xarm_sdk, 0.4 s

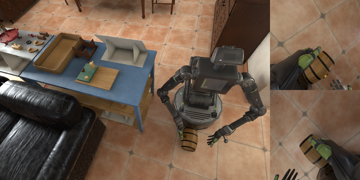R 389 -89 258, 13 88 -45, 25 -47 -85, 23, tips 69 87 87, 31 121 115, 5 130 121, -20 122 115, -44 103 100. L 396 83 261, 13 -88 -45, -25 -47 85, 24, tips 69 -87 87, 31 -122 114, 6 -130 121, -20 -122 116, -44 -103 100. Base. Camera 865 -348 1791, -49 -21 -85, -24 97 -10
right.set_servo_cartesian([388.6, -89.3, 257.8, -118.1, -16.2, 0.3])
right.set_gripper_position(205)
right.move_thumb(68.6, 87.5, 86.5)
right.move_index(30.7, 121.2, 114.6)
right.move_middle(5.3, 130.1, 121.3)
right.move_ring(-19.6, 122.3, 115.3)
right.move_little(-43.9, 103.1, 100.2)
left.set_servo_cartesian([396.0, 83.0, 261.5, 117.8, -16.2, 0.1])
left.set_gripper_position(208)
left.move_thumb(68.8, -87.5, 86.6)
left.move_index(30.7, -121.6, 114.3)
left.move_middle(5.5, -130.4, 120.8)
left.move_ring(-19.9, -122.1, 116.0)
left.move_little(-44.2, -103.2, 99.9)
base.move(0.0, 0.0, 0.0)

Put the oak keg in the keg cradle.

right.set_servo_cartesian([379.7, -106.9, 205.7, -118.2, -16.1, -2.3])
right.set_gripper_position(204)
right.move_thumb(68.9, 87.7, 87.0)
right.move_index(31.3, 121.6, 114.3)
right.move_middle(5.2, 129.2, 121.0)
right.move_little(-43.3, 103.1, 100.2)
left.set_servo_cartesian([389.4, 57.9, 221.0, 117.8, -16.6, -2.3])
left.set_gripper_position(206)
left.move_thumb(68.4, -88.2, 86.3)
left.move_index(30.7, -121.7, 114.2)
left.move_middle(5.5, -129.8, 121.7)
left.move_ring(-19.8, -121.7, 116.4)
left.move_little(-43.9, -102.7, 100.1)
base.move(0.1, -0.1, 0.0)
